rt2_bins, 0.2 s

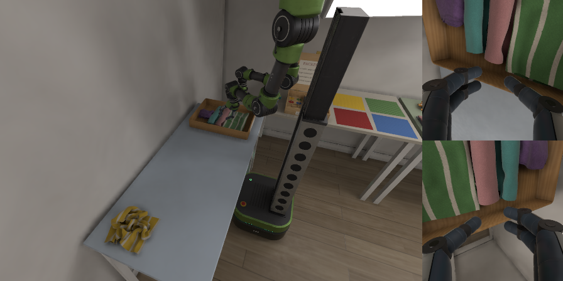R 419 -324 933, 47 1 -88, 88 0 47, 32, tips 0 -25 145, 12 24 147, -12 24 147. L 417 -80 932, 47 0 -88, -88 0 -47, 32, tips 0 25 146, 12 -23 147, -12 -24 146. Base. Camera 66 1081 1760, 27 -70 -66, -93 -36 0

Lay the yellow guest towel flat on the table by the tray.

0 128 128 128 128 128 128 191 128 128 128 128 128 128 128 128 128 128 128 128 128 128 128 191 128 128 128 128 128 128 128 128 128 130 139 128
